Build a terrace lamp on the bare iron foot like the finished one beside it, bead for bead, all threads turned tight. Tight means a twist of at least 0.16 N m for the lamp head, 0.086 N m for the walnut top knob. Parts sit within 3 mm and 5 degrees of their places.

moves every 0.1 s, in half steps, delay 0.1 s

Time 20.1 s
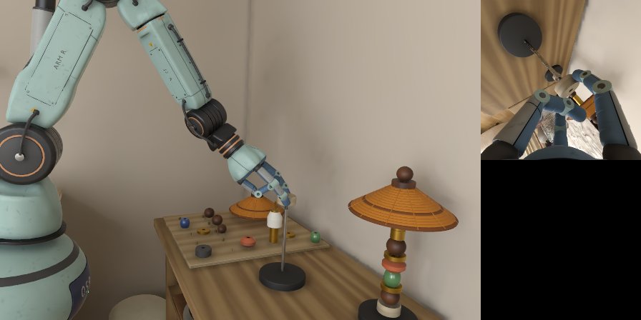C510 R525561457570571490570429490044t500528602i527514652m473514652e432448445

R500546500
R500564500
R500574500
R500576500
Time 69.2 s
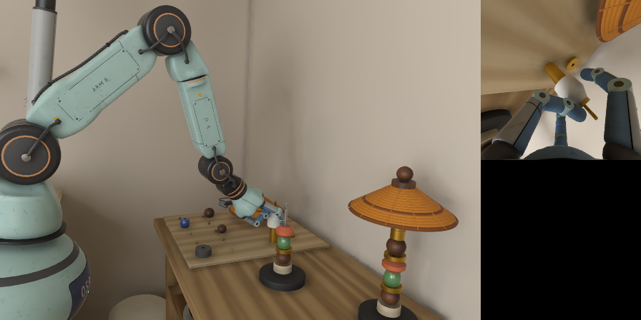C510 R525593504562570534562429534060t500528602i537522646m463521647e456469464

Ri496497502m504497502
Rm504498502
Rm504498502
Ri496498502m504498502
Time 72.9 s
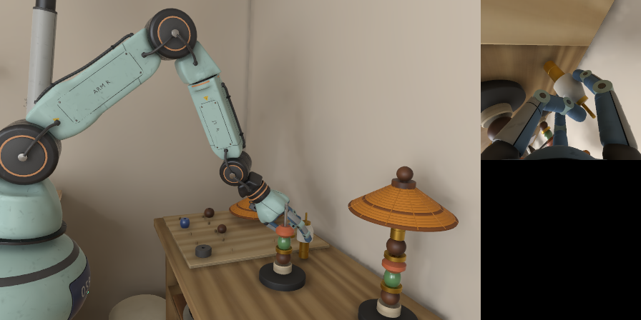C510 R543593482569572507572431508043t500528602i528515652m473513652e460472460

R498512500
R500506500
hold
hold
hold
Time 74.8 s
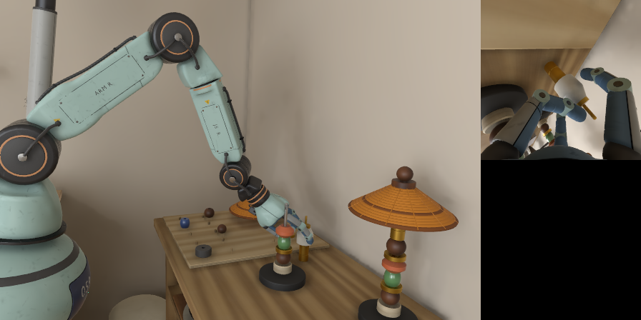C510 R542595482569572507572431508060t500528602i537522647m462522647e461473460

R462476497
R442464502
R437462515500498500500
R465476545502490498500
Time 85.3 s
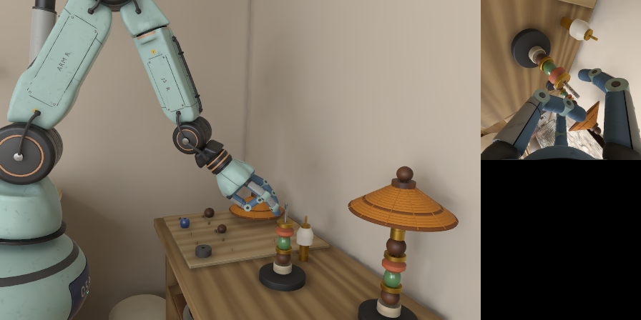C510 R516568463572569503569428499055t500528602i534520647m466520646e432448446

R454522589498472500500
R456528591500470502500
R456528589500470502500
R456528589500470500500
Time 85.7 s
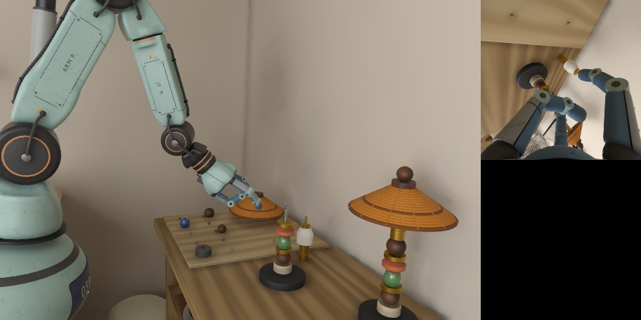C510 R506573483569570517568429515055t500528602i534520647m466520646e434450452

R458528591500470500500
R458528591500470500500
R459530593500470500500
R459530593502470502500
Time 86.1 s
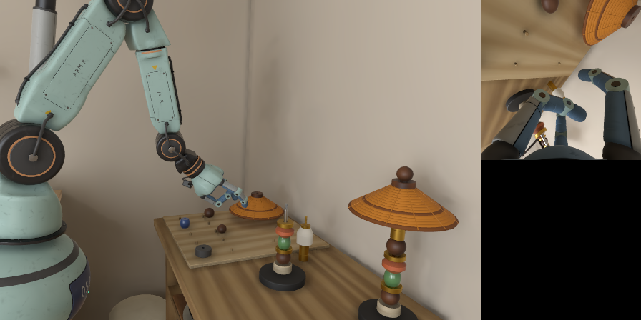C510 R496580504564570531563428531055t500528602i534520647m466520646e436454462

R458528591502468502500
R458528591500468500500
R460528591500470500500
R461528593500470500500
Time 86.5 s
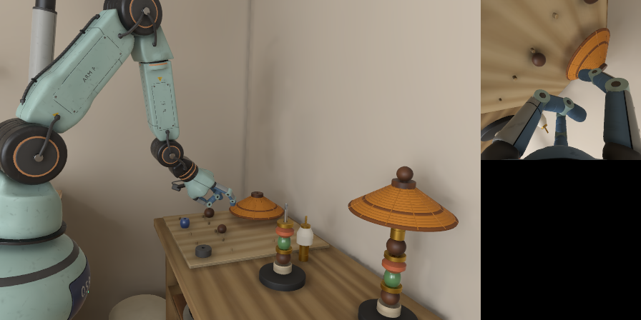C510 R486586524555570545555429544055t500528602i534520647m466520646e438460473

R461528593500470502500
R462528589500470502500
R464526585500472500500
R471520568500478500500
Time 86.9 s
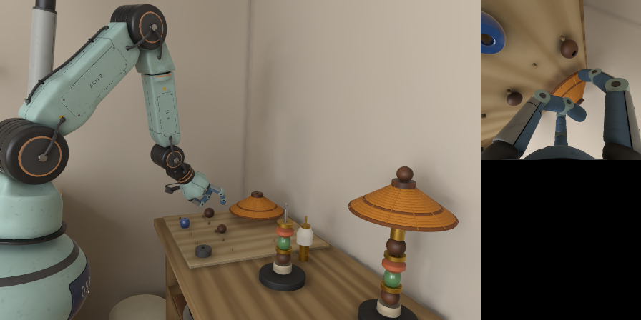C510 R478591542546571554545429554055t500528602i534520647m466520646e438464481

R481514547500484500500
R492506525
hold
hold
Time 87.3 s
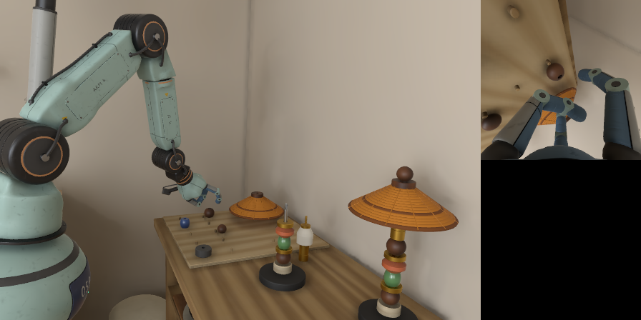C510 R475594551540571558540429559055t500528602i534520647m466520646e437469486

R500500498
hold
hold
hold
R500514502
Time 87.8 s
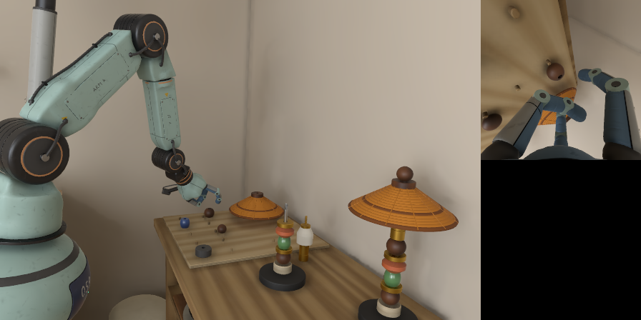C510 R475594551540571558540429558055t500528602i534520647m466520646e437469486

R500530502
R500538504
R500538504
R500532502
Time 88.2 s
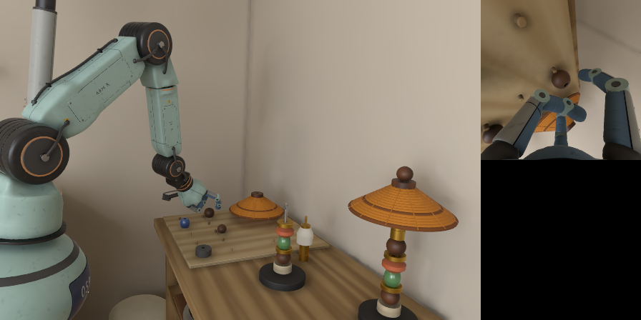C510 R475601552540571558540429558055t500528602i534520647m466520646e440474491

R500522500
R500512498
hold
hold
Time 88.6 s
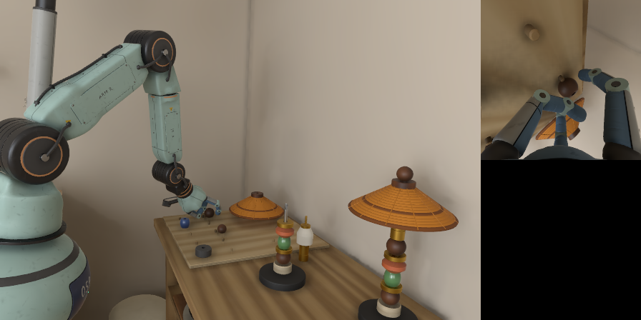C510 R475604552540571558540429558055t500528602i534520647m466520646e441477492

hold
Ri493496500m506496500
Ri496498502m504497502
Ri496498502m504497502
Ri496498501m504498501
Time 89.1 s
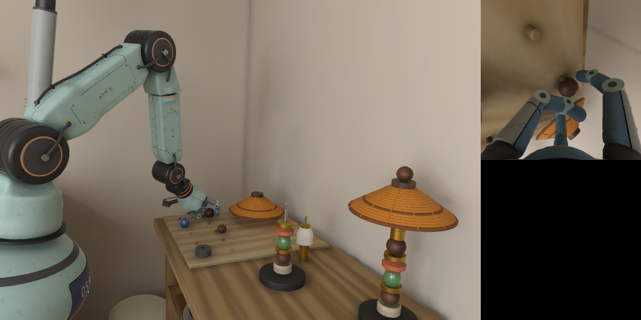C510 R475604552540571558540429558049t500528602i531518648m470517648e441477492

Ri496498501m504498501
Ri496498501m504498501
Ri496498501m504497501
Ri496497501m504497501
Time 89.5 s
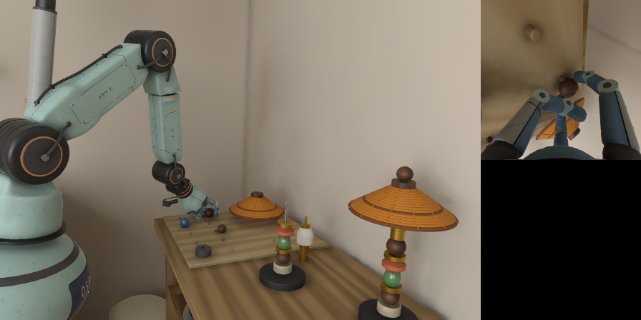C510 R475604552540571558540429558044t500528602i527516649m473515649e441477492

Ri496497501m504497501
Ri495497501m505498501
hold
Ri495498501m505499501
R500496500i493498500m507498500
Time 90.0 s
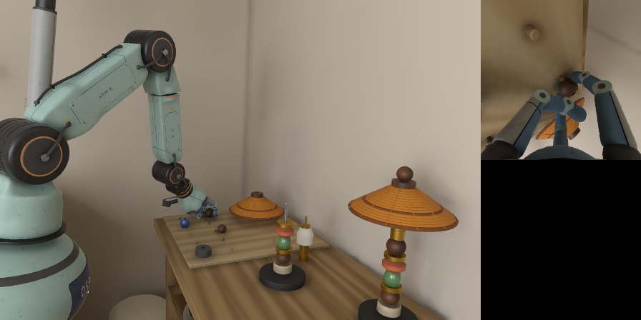C510 R475604552540571558540429558039t500528602i524513651m476513651e441477492

R500478500i493498499
R504458496
R514440475500504500500
R525434450500508502500
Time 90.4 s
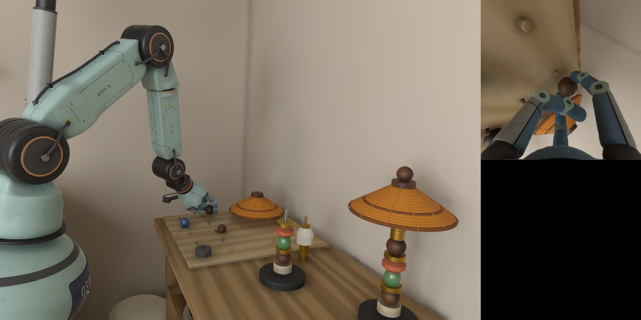C510 R475598551541571558540429558038t500528602i524512652m477512652e439470487

R535442431500510502500
R542454419500512500500
R544458415500514500500
R544458413500514500500
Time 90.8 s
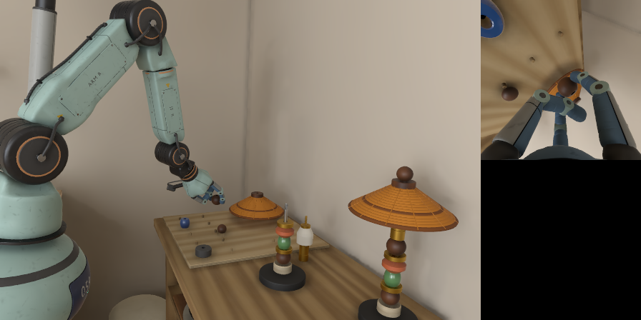C510 R483586535545571555545429555038t500528602i524512652m477512652e438460472

R546458413500516498500
R546460413500516498500
R544460415498514500500
R546458415498514500500
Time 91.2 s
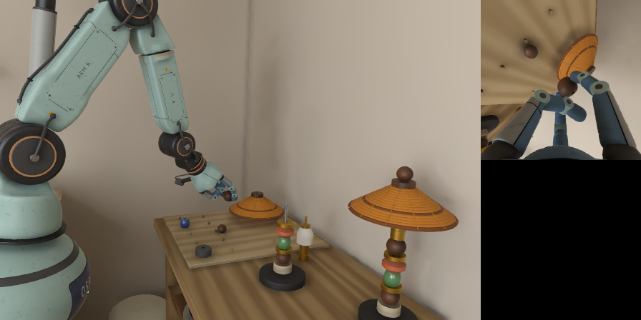C510 R494577515551570550550429549038t500528602i524512652m477512652e436452458

R546458413500516500500
R546460413500516500500
R546460415500514500500
R546458415500514500500
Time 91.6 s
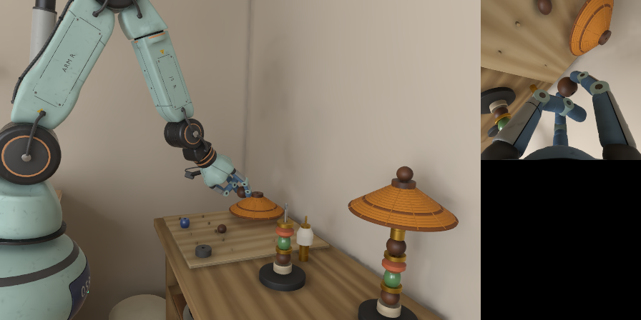C510 R503569498555571545555429544038t500528602i524512652m477512652e432448449

R546458413498516500500
R548458412498516500500
R546460416500514498500
R544462419500514498500
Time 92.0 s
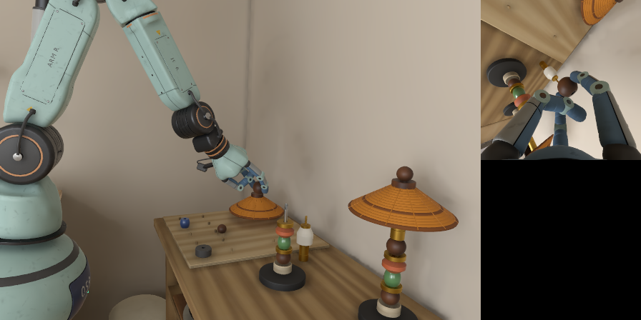C510 R514558476560571537560429537038t500528602i524512652m477512652e426445440

R544470419500510500500
R543482423500508500500
R534494437
R525498454
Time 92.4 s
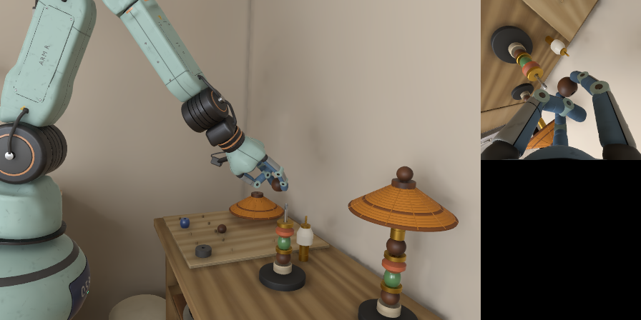C510 R524553459563570533562429533038t500528602i524512652m477512652e427445436

R512500475498500500500
hold
hold
hold
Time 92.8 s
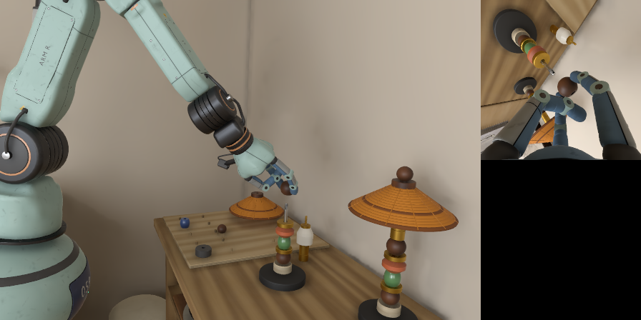C510 R526553454563571533562429533038t500528602i524512652m477512652e428445435

hold
hold
hold
R500514498498500500500
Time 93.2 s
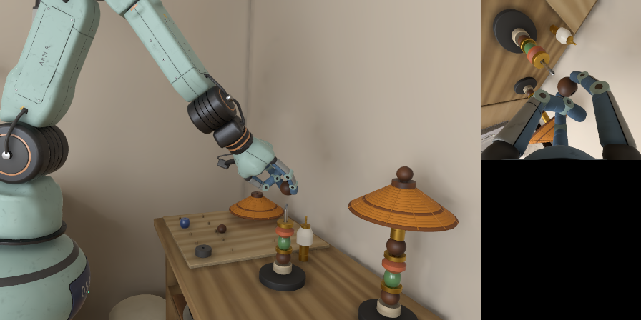C510 R526553454563571533562429533038t500528602i524512652m477512652e428445435

R498526494496500500500
R498526496
R500520498
R500518500
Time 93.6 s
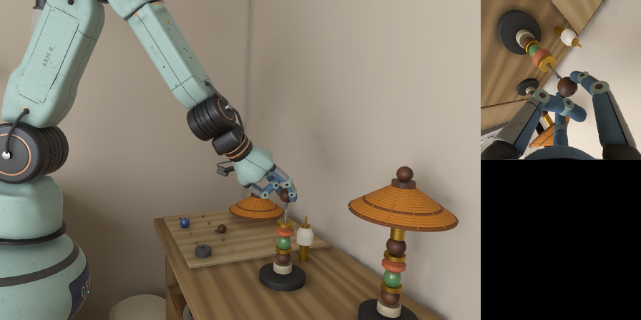C510 R526558453563571531562430535038t500528602i524512652m477512652e431447435

R500520500
R498530500
R498542500
R500540500
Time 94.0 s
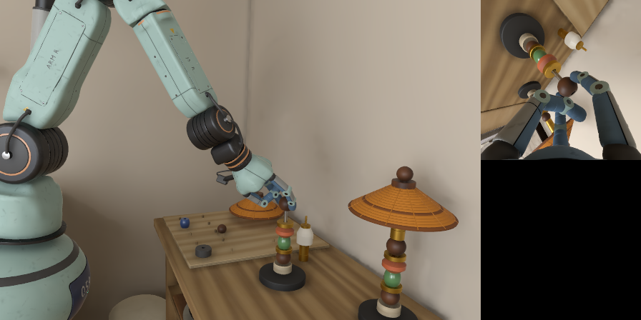C510 R526565453563571531562430535038t500528602i524512652m477512652e437449435

R502532500
R500516500
hold
hold
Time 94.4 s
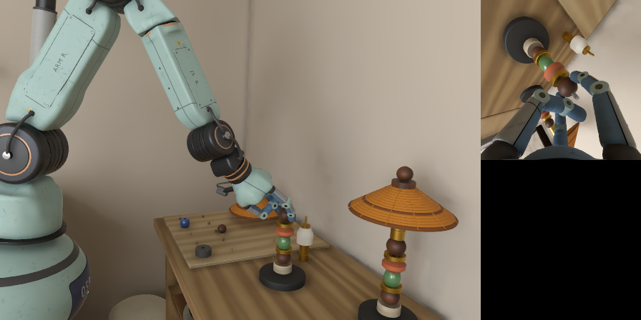C510 R526569453563571531562430535038t500528602i524512652m477512652e440451435

hold
Ri504503499m496503499
hold
Ri504503499m496503499
Ri504503499m496503499
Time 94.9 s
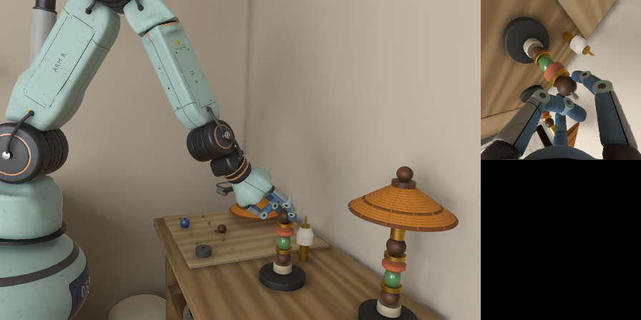C510 R526569453563571531562430535043t500528602i527515651m473515651e440451435

Ri504503499m496503499
Ri504503499m496503499
Ri504503499m496503499
Ri504502498m496503498
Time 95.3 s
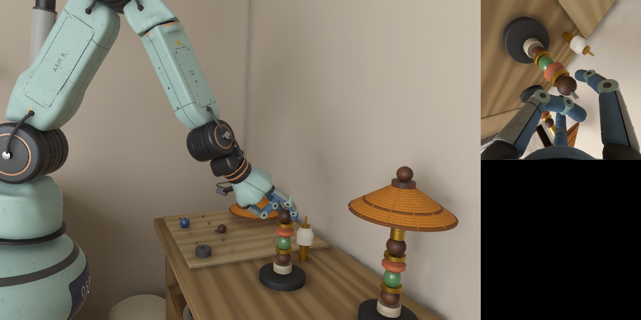C510 R526569453563571531562430535050t500528602i531518650m469518650e440451435

hold
Ri501500498m499501498
Ri499499498m501499498
Ri498499498m502499498
R498498498t500489518i492496499m508495499
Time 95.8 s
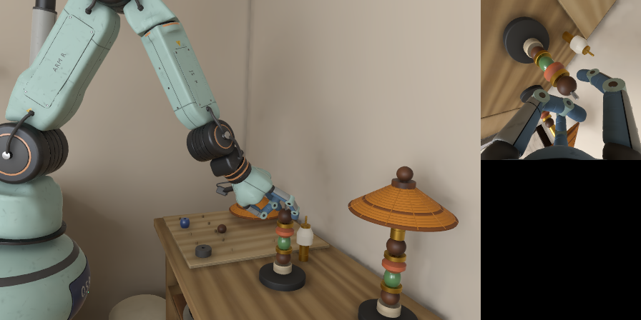C510 R526569453563571531562430535051t500528602i532518647m468518647e440451435

R481484491t500456540i502501500m498501500
R467468484498500500500t500443540i503502500
R465454486488496495500t500452525m495503500
R474450496475492492500t500471508
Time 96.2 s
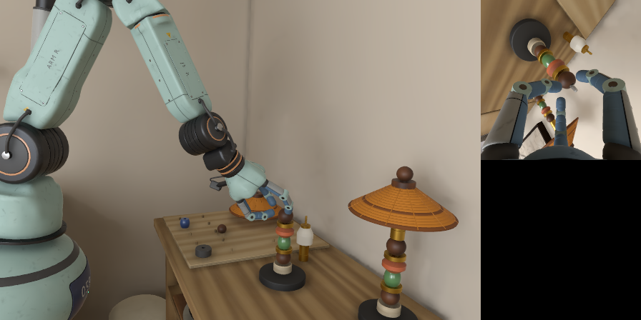C510 R520563451563571529561430538050t500476644i533519647m467519647e431447435

R487456515469488492500t500487502
R496468532468484496500
R505484542468480500500t500496501
R511494545468478502500t500497500
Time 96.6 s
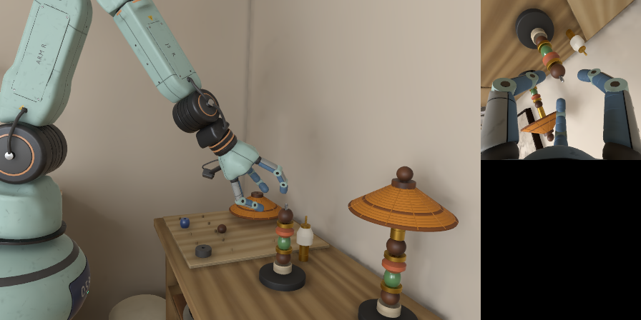C510 R519555456563575519552440561060t500463646i533519647m467519647e422443438

R519498541470480504500t500498500
R527498538468482504500
R531500538466482506500
R532500534468484506500
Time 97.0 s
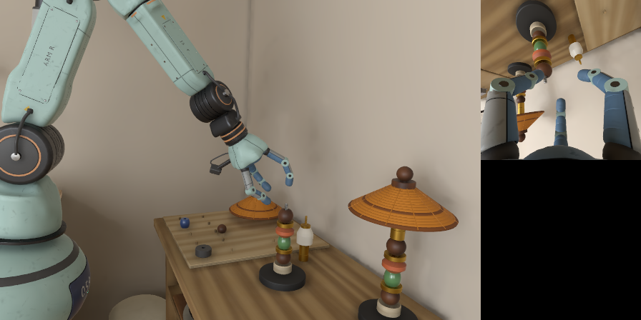C510 R523555464559580510545456578061t500461647i533519647m467519647e425444440

R536500531469484508500
R538498531469484512500
R540500531471484516500
R542502533475484520500
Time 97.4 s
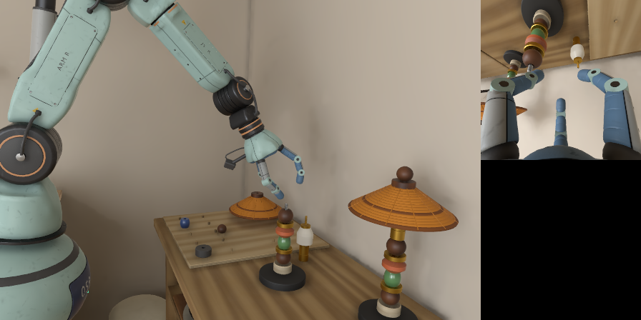C510 R530555471552585497538480590061t500461647i533519647m467519647e433448446

R542508533480482524500
R542514529484482527500
R540522525490482529500
R536528524494480530500
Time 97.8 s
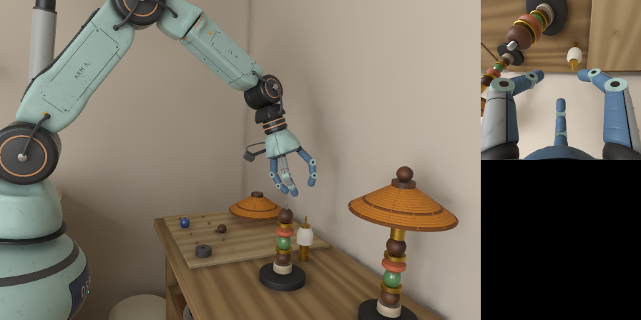C510 R540559478533594490525501597061t500461647i533519647m466519647e449459454

R531534520500478530500
R527538516504478530500
R523542510506480528500
R519544509508480526500
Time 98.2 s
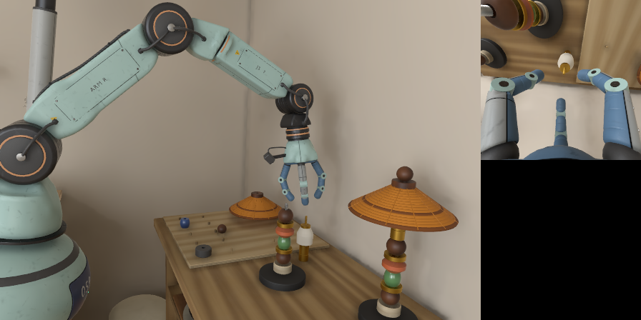C510 R545566482514599494511505599061t500461647i533519647m466519647e459469457

R512538505510484521500
R508528503507490514500
R504514502504494506500
hold
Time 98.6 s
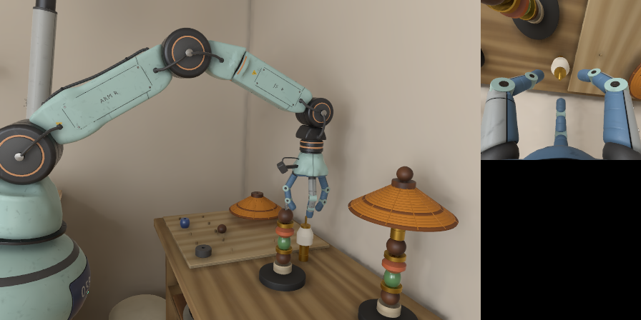C510 R547573483500600500499500600061t500461647i533519647m466519647e469482457

hold
hold
hold
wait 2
R500528496
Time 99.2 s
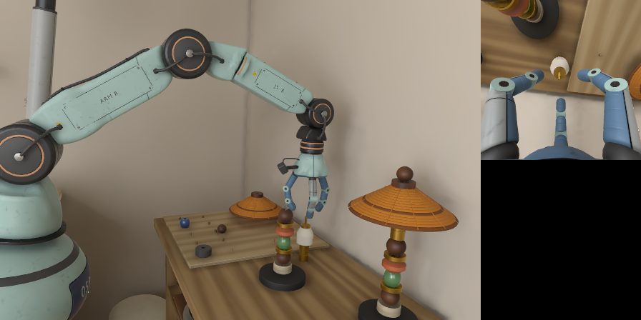C510 R547573483500600501499499600061t500461647i533519647m466519647e469482457

R500554494
R500572494
R500574496
R500564498
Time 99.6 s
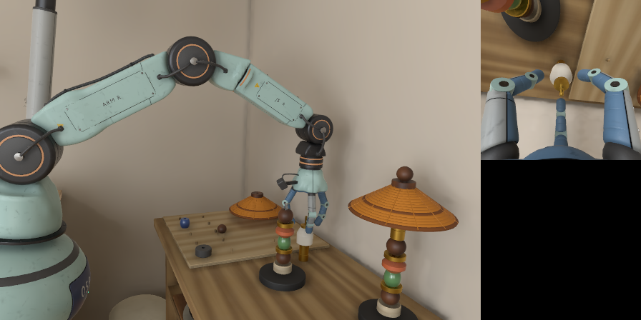C510 R547587482500600500499500600061t500461647i533519647m466519647e472487458

R500542500
R500518500
R500506500
hold
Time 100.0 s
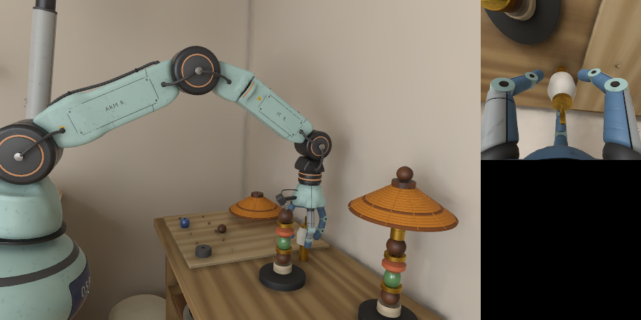C510 R547593482500600501499499600061t500461647i533519647m466519647e474490458

hold
Rt500505500i495498500m505497500
hold
Rt500505500i496497500m505497500
Rt500505500i496497500m505497500
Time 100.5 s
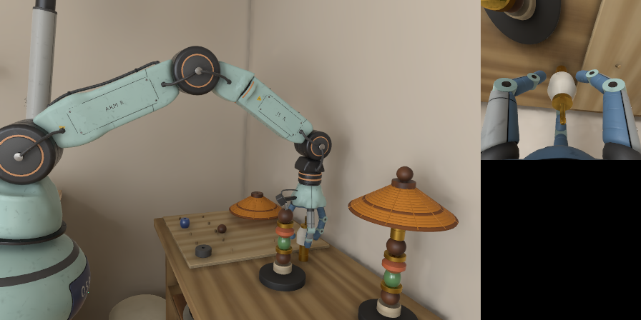C510 R547593482500600501499499600053t500466646i530518647m470517647e474490458

Rt500505500i496497500m505497500
Rt500505500i496498500m505497500
Rt500505500i495498500m505497500
Rt500505500i495498500m505497500
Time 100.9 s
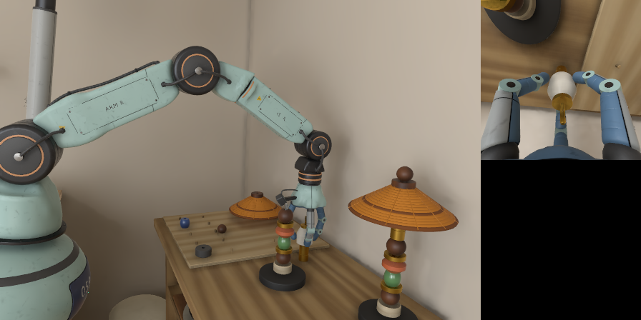C510 R547593482500600501499499600041t500472646i526515647m476514647e474490458

Rt500505500i499500500m501499499
Rt500504499i494496498m507496497
Rt500512495i483490492m518490491
Rt500519491i474484486m527484485
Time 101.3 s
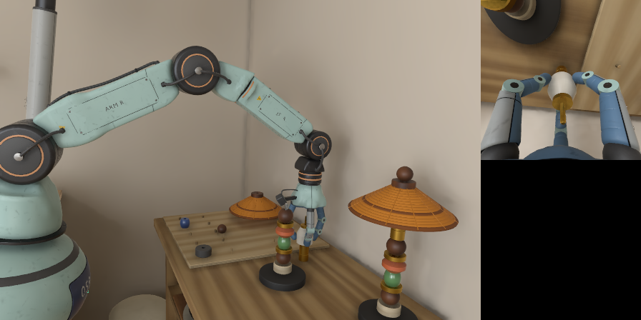C510 R547593482500600501499499600038t500474647i525514647m477513647e474490458

R500496500t500521490i472484484m528484484
R500480500t500520490
R500460498m527485485
R498448496500492500500
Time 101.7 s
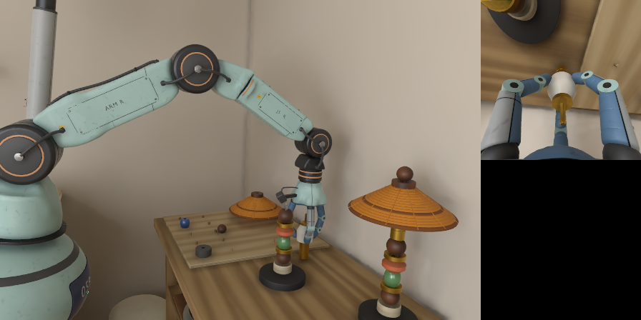C510 R547590482500600501499499600036t500475646i524514646m478513646e473489458

R496442494500484500500
R493450490500474500500
R491456489500466500500
R491462489500464502500
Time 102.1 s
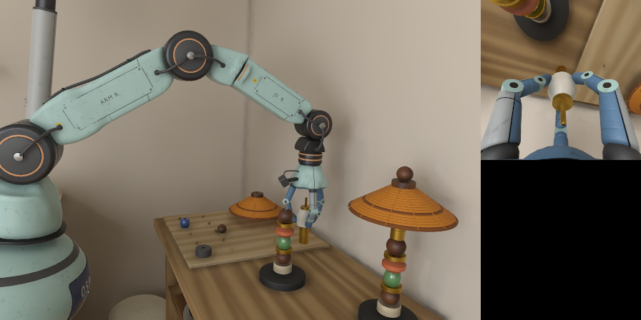C510 R546578480500600500481500598036t500475646i524514646m478513646e469481456

R491462489500464500500
R491464489500464500500
R489464489500466500500
R491462487500466500500
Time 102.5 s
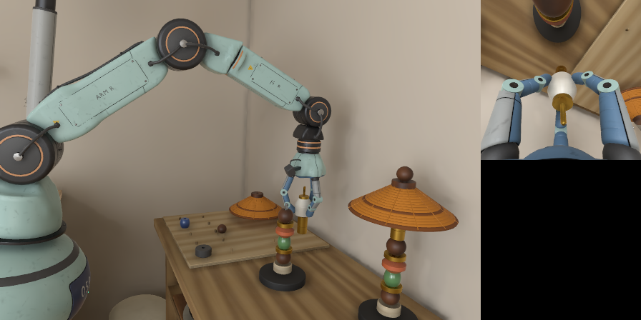C510 R543570477500600500455500589036t500475646i524514646m478513646e466476454

R491462487500464500500
R491462489500464500500
R489464489500464502500
R489464489500464502500
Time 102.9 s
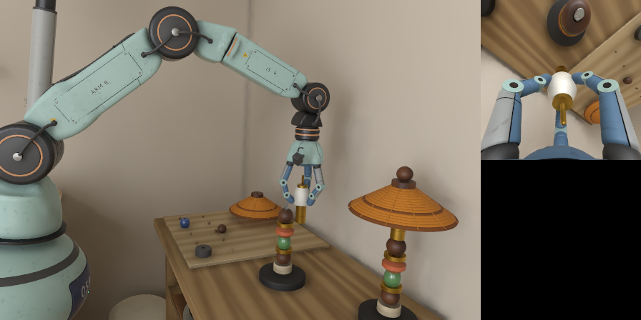C510 R542563475500600500435500576036t500475646i524514646m478513646e463472452

R491462489500464500500
R491460489500464500500
R489464487500466500500
R491464487500466500500
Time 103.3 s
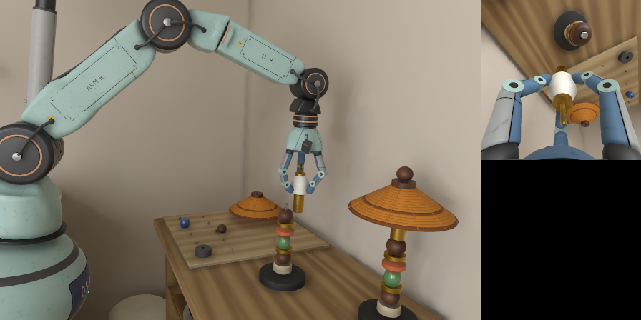C510 R539555472500600500417500555036t500475646i524514646m478513646e460468451

R491464489500464500500
R491462489500464500500m527486485
R489462489500464500500
R489464489500466500500
